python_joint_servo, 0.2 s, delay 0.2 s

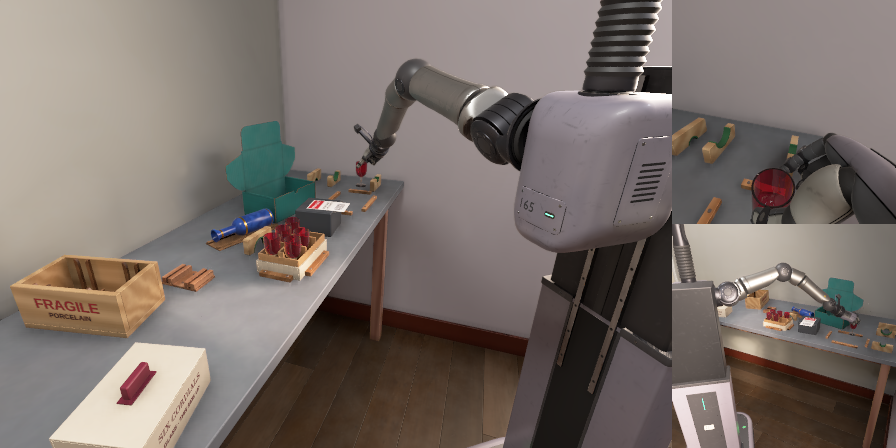R joints 149 65 -77 66 -15 6 94, 98 -824 139, 44 -50 -74, -75 -66 0, 22, tips 13 15 104, 13 61 105, 6 37 55, -8 34 50. Torso joints 765. Base. Camera 560 419 468, -26 -88 -39, -96 28 0
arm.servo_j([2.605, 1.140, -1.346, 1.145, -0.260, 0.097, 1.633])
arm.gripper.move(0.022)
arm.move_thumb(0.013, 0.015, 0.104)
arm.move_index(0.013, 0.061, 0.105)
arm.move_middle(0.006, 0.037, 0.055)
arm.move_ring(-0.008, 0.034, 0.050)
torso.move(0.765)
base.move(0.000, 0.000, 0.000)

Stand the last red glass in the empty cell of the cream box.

arm.servo_j([2.764, 0.826, -1.417, 1.619, -0.567, 0.354, 1.708])
arm.gripper.move(0.007)
arm.move_thumb(0.013, 0.024, 0.103)
arm.move_index(0.014, 0.052, 0.103)
arm.move_middle(0.006, 0.038, 0.053)
arm.move_ring(-0.008, 0.035, 0.047)
